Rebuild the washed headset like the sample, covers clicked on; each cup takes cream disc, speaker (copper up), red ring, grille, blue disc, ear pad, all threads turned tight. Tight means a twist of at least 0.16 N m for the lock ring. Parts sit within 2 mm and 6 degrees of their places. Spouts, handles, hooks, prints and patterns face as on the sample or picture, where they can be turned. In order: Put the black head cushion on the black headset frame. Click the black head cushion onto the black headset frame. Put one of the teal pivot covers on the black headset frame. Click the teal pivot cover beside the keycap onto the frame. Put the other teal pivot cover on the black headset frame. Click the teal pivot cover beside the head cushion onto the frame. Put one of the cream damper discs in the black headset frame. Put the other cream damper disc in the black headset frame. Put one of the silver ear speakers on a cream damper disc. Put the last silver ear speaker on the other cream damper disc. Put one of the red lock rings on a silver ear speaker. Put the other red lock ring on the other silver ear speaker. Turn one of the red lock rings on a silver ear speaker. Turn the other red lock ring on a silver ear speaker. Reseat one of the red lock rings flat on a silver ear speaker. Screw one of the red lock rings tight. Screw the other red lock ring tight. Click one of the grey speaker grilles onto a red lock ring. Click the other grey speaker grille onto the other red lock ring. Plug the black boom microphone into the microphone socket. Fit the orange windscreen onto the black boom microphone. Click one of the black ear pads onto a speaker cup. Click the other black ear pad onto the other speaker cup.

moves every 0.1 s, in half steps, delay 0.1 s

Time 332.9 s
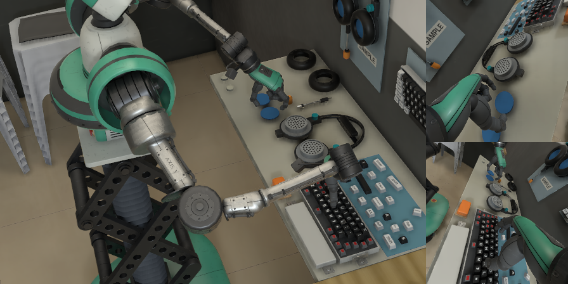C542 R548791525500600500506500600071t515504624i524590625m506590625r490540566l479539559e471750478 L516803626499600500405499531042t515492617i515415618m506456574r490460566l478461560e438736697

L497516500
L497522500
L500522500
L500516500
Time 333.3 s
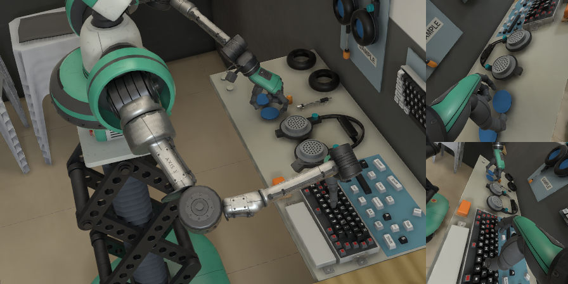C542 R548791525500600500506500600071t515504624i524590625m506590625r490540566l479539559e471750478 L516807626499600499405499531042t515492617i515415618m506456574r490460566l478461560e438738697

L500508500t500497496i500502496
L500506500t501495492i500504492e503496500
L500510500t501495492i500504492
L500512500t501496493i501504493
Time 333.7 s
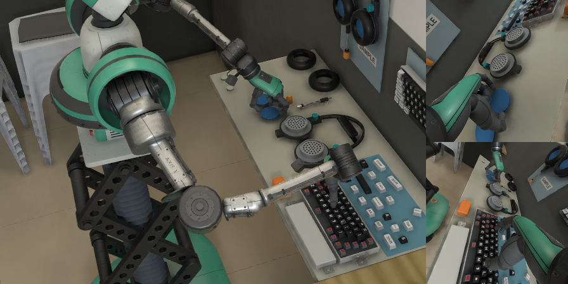C542 R548791525500600500506500600071t515504624i524590625m506590625r490540566l479539559e471750478 L516809626499600500405499531034t515487610i515419611m506456574r490460566l478461560e439738696

L498514499t500499500i500501500
Lt500497500i500504499m500500498r500500498l501500498
Lt500499499i500501499m500500499r500500499l501500500
Lt501496498i501503498m500500498r500500498l500500498
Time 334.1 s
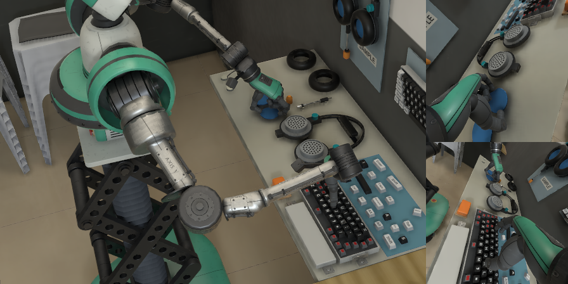C542 R548791525500600500506500600071t515504624i524590625m506590625r490540566l479539559e471750478 L516810626499600499405499531030t516484609i516423609m506456573r490460565l479461559e439739696

Lm500500497r500500497l500500498
Lt500497499i500502499
L499490502t500498499i500502499m500500497r500500497l501499497
L500480500t500499499m500500498r500499498
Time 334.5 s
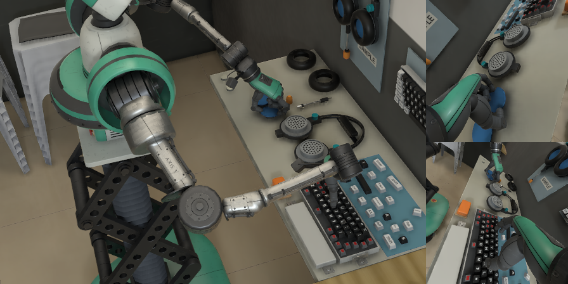C542 R548791525500600500506500600071t515504624i524590625m506590625r490540566l479539559e471750478 L516810626499600499405499531026t516481607i516424607m506456570r490460563l479461557e439739696

L500474500l500499499
L500476500t500501500i500499500
L500482500m500500501r500500501l500500501
Lm500500502r500500502
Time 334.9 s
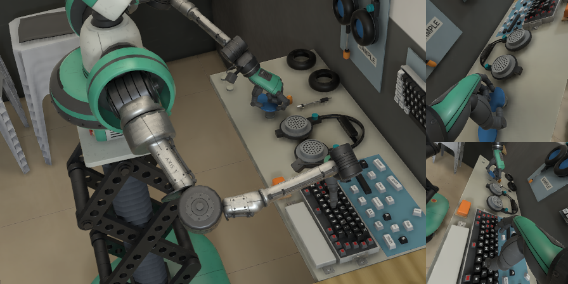C542 R548791525500600500506500600071t515504624i524590625m506590625r490540566l479539559e471750478 L516805626499600499405499531026t516481606i516425607m506456569r490459561l479460556e438737697

Lt500501500l500501502
Lm500500502
Lr499500501
hold
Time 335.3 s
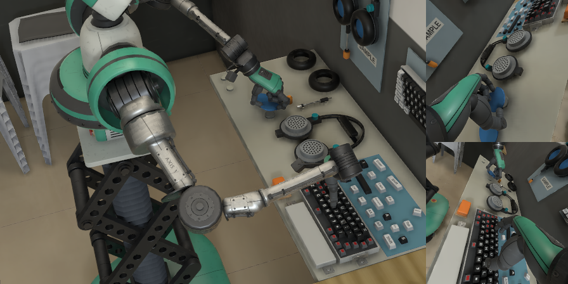C542 R548791525500600500506500600071t515504624i524590625m506590625r490540566l479539559e471750478 L516805626499600500405499531027t516482606i516424607m506456571r490459563l478461557e438737697

L500496500m500500501
L500480500r500501501
L501464498
L509456484l501500501
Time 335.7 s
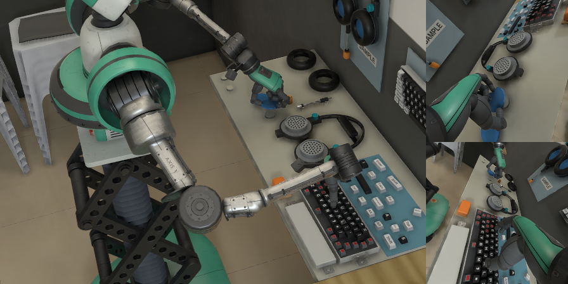C542 R548791525500600500506500600071t515504624i524590625m506590625r490540566l479539559e471750478 L516801626499600499405500531027t516482606i516424607m506456572r490460564l478461558e438736698

L517458468
L527472451e545496474
L532490441e552504464
L534500435e554510455
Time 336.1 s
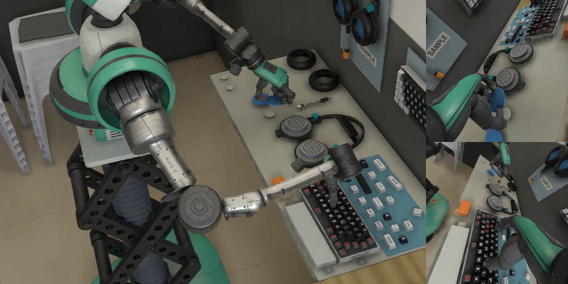C542 R548791525500600500506500600071t515504624i524590625m506590625r490540566l479539559e471750478 L520796619499600500405499531027t516482606i516424607m506456572r490460564l479461558e444735695

L537500435e551512453
L536498437500500497500e547510451
L534500435
L536498437
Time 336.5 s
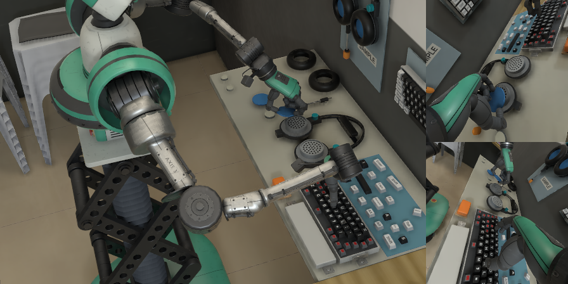C542 R548791525500600500506500600071t515504624i524590625m506590625r490540566l479539559e471750478 L528796605499600499405500531027t516482606i516424607m506456572r490460564l479461558e455737685

L536498437
L534500435
L534500435
L536500437e536498437
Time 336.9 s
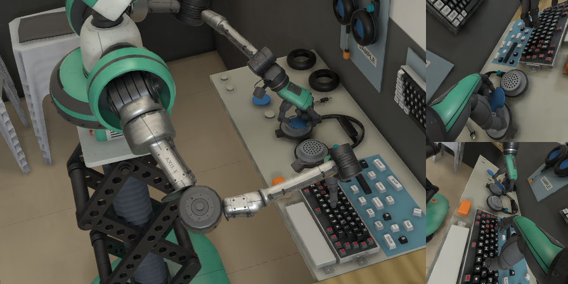C542 R548791525500600499506501600071t515504624i524590625m506590625r490540566l479539559e471750478 L535796591499600499405500531027t516482606i516424607m506456572r490460564l479461558e463739672

L533502440
L526514452
L518524466
L509522484
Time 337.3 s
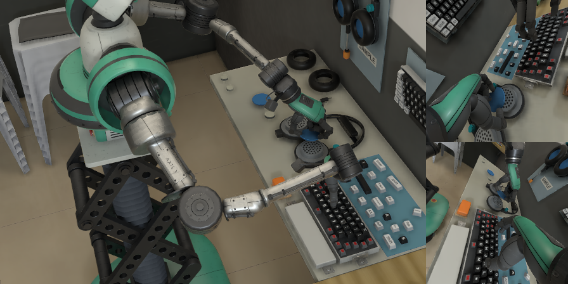C542 R548791525500600500506500600071t515504624i524590625m506590625r490540566l479539559e471750478 L541798580499600499405499531027t516482606i516424607m506456572r490460564l479461558e469739660

L502514497
hold
hold
hold
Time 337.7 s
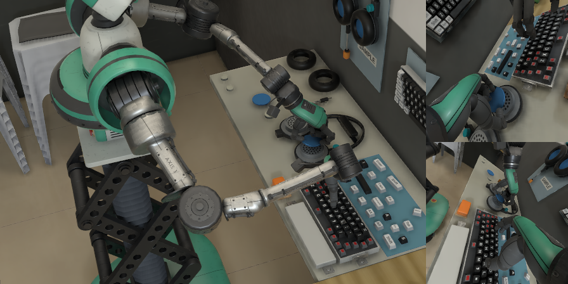C542 R548791525500600500506500600071t515504624i524590625m506590625r490540566l479539559e471750478 L542800579500600499405500531027t516482606i516424607m506456572r490460564l479461558e470741657

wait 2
L498506499
L500512497
L500514497
L500512500
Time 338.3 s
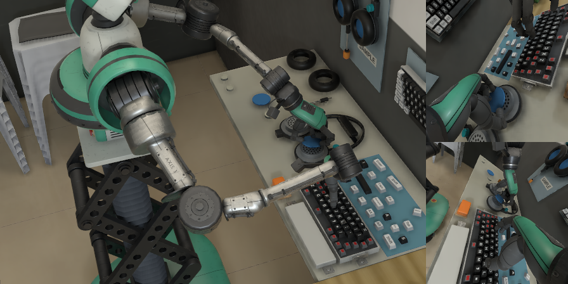C542 R548791525500600500506500600071t515504624i524590625m506590625r490540566l479539559e471750478 L542802578500600499405500531027t516482606i516424607m506456572r490460564l479461558e470742656

L500508500
hold
hold
hold
L500496500499500502500t500501501i500499501
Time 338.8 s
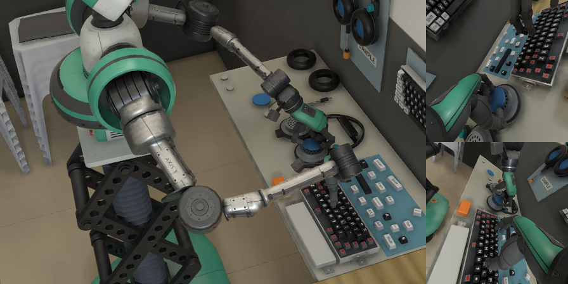C542 R548791525500600500506500600071t515504624i524590625m506590625r490540566l479539559e471750478 L542803578500600499405500531027t516482606i516424607m506456572r490460564l479461558e469742656

L499490502t500504505i499496506m500500501r500500501
L499488502t499508509i499494509m500500502l500500501
L500488500502500501500t499508509i499493509r500500501
L500488500i500495505r500500501
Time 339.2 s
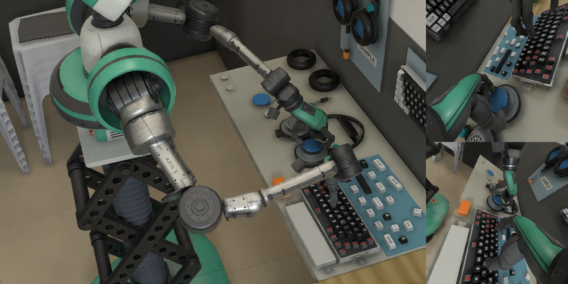C542 R548791525500600500506500600071t515504624i524590625m506590625r490540566l479539559e471750478 L542802578499600499405500531033t516486611i515420613m506456573r490460565l479461559e470742656

L500488500i500497502
hold
hold
hold
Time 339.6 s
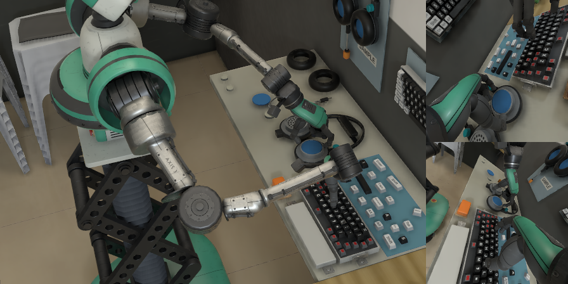C542 R548791525500600500506500600071t515504624i524590625m506590625r490540566l479539559e471750478 L542800579499600500405499531041t515491617i515415618m506456574r490460566l479461559e470741656

L498480503
L493462512
L477468550e484482561
L456488592e462488597
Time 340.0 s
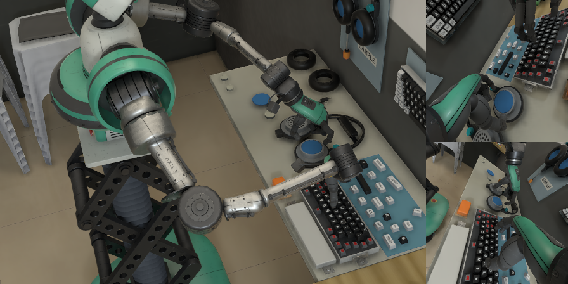C542 R548791525500600500506500600071t515504624i524590625m506590625r490540566l479539559e471750478 L542796580499600499405499531041t515491617i515415618m506456574r490460566l479461559e470739658

L443500618e441492614
L438502621e429492610
L439504620500500500500e420488602
L439504620e412484596
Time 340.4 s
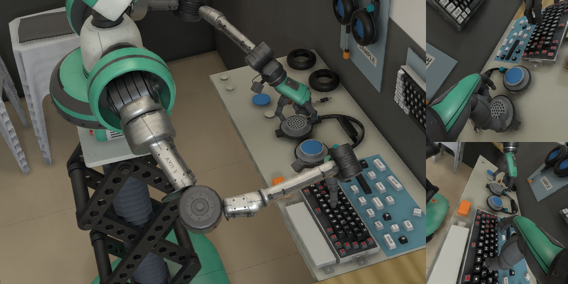C542 R548791525500600500506500600071t515504624i524590625m506590625r490540566l479539559e471750478 L531795601499600499405500531041t515491617i515415618m506456574r490460566l479461559e459737679

L441502621e406478587
L441502621e401474578
L442502619e396470567
L445508612e402470553
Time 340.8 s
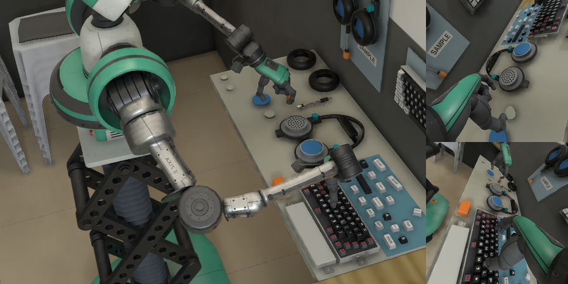C542 R548791525500600500506500600071t515504624i524590625m506590625r490540566l479539559e471750478 L518795629500600499405500531041t515491617i515415618m506456574r490460566l479461559e435731701

L460524580
L477540543
L491536518
L498522506
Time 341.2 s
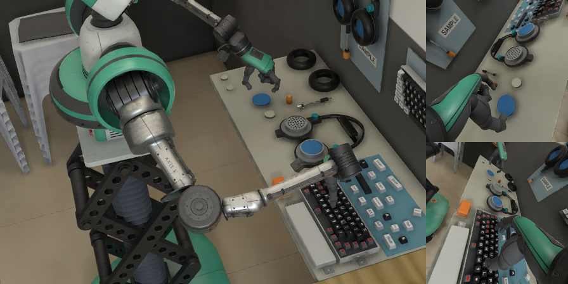C542 R548791525500600500506500600071t515504624i524590625m506590625r490540566l479539559e471750478 L511800643500600499405500531041t515491617i515415618m506456574r490460566l479461559e425730705

L502508501500500500500
hold
hold
hold
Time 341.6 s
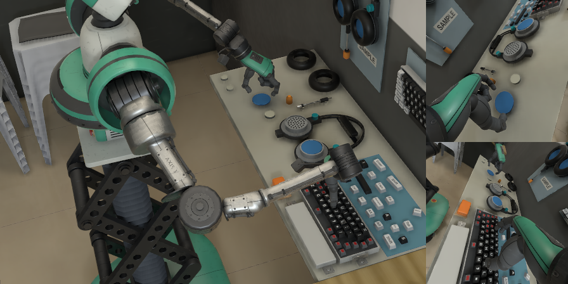C542 R548791525500600500506500600071t515504624i524590625m506590625r490540566l479539559e471750478 L511803644500600499405500531041t515491617i515415618m506456574r490460566l479461559e425731705

hold
L498508499
L498518499
L500524500
L500520500
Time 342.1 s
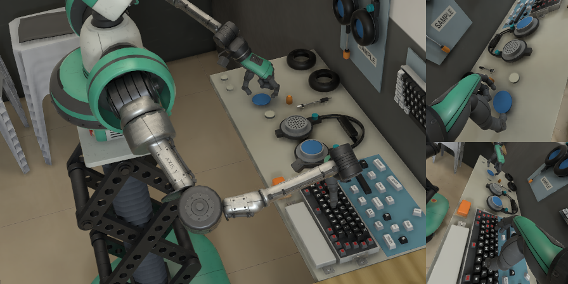C542 R548791525500600500506500600071t515504624i524590625m506590625r490540566l479539559e471750478 L511805644499600499405500531041t515491617i515415618m506456574r490460566l479461559e425731704

L500514500
L500508500t500498497i500503496
L500506500t500495492i500505492
L500510500
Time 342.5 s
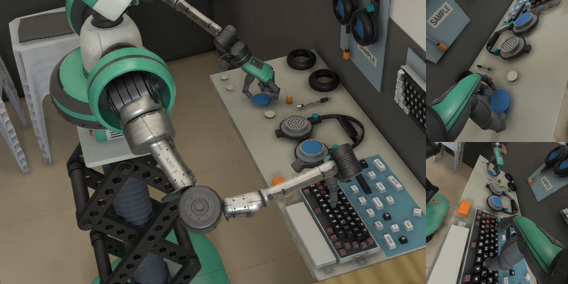C542 R548791525500600500506500600071t515504624i524590625m506590625r490540566l479539559e471750478 L511808644500600499405500531036t515488614i515419614m506456574r490460566l479461559e426733704

L499512502t501496493i501504494
L499512502t500499500i500501500
L500508500t500497500i500503499m500500498r500500498l500500499
Lt500497500i500503498m500500497r500500497l500500497
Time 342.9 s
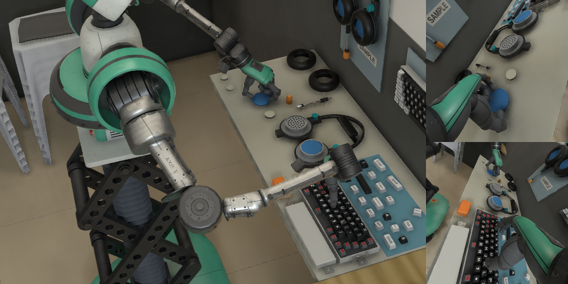C542 R548791525500600500506500600071t515504624i524590625m506590625r490540566l479539559e471750478 L511810644500600499405500531032t516485609i516421610m506456574r490460566l479461559e426734704

Lm500500497
Lt501501499i500498500m500500502r500500502l500500501
L500498500t500498498i500501499m500500502r500500502
L500490500t500498498m500500499r500499499l501499500
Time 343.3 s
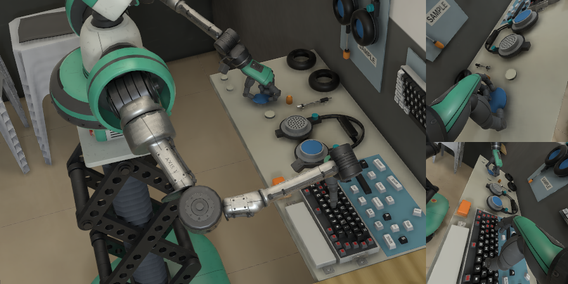C542 R548791525500600500506500600071t515504624i524590625m506590625r490540566l479539559e471750478 L511811644500600499405500531029t516483608i516423608m506456573r490460565l478461558e426734703

L500480500m500500497r500500497l501499497
L499474502i500501500m500500497r500500497
L498474499m500500498r500499498
L500482500t500501500i500499501
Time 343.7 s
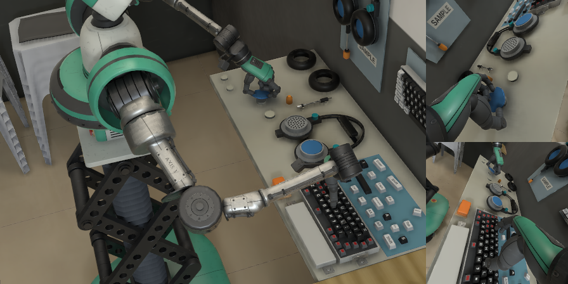C542 R548791525500600500506500600071t515504624i524590625m506590625r490540566l479539559e471750478 L511807644500600499405500531025t516481606i516425607m506456570r490460562l479460556e425733704

L500492500r500499500l500500501
Lm500500501r500500501
hold
Lm500500502r500501501l500501501
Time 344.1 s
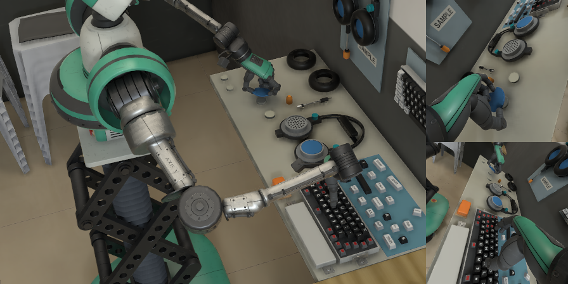C542 R548791525500600500506500600071t515504624i524590625m506590625r490540566l479539559e471750478 L511805644500600499405500531027t516482606i516424608m506456570r490459562l479460557e425732704

Lr500500501
L500496500t500501500r500500501
L500480500m500500501r500500501
L502462497l501500501
L513456480
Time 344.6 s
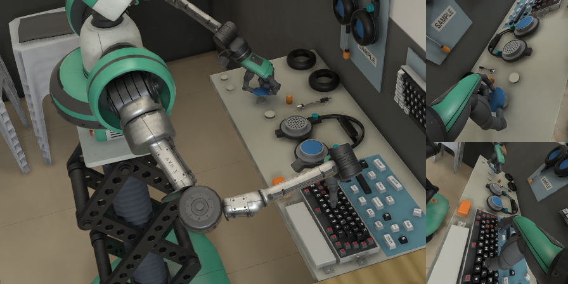C542 R548791525500600500506500600071t515504624i524590625m506590625r490540566l479539559e471750478 L511804644499600499405500531027t516482606i516424608m506456572r490459564l478461557e425731705

L525462461e538494489
L535478444
L541492436
L544498433
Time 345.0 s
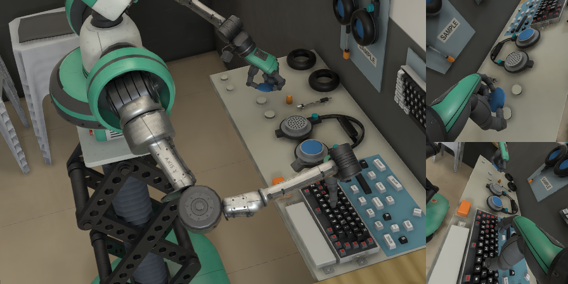C542 R548791525500600500506500600071t515504624i524590625m506590625r490540566l479539559e471750478 L515796637499600499405500531027t516482606i516424608m506456572r490460564l479461558e431730703

L542500434
L542500434
L542500434e559510455
L542498434e559504452
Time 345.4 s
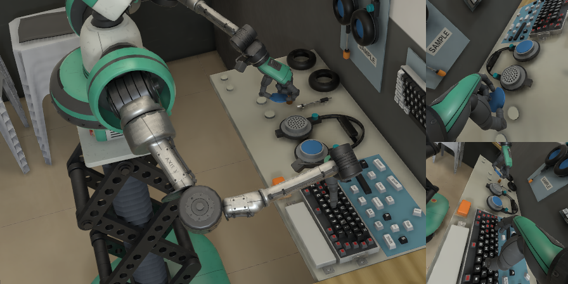C542 R548791525500600499506501600071t515504624i524590625m506590625r490540566l479539559e471750478 L524796623499600499405499531027t516482606i516424608m506456572r490460564l479461558e445735694

L541500436
L534512445
L524520458
L513520477
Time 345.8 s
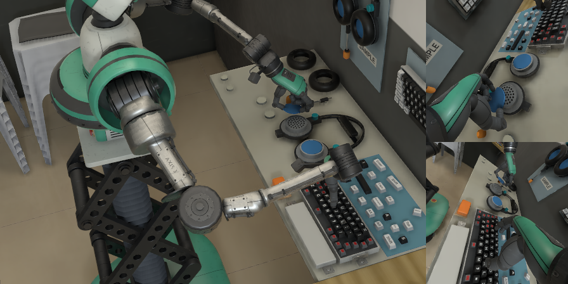C542 R548791525500600500506500600071t515504624i524590625m506590625r490540566l479539559e471750478 L532797609499600499405499531027t516482606i516424608m506456572r490460564l479461558e456737684

L505514494
hold
L499502502
Lr500500501
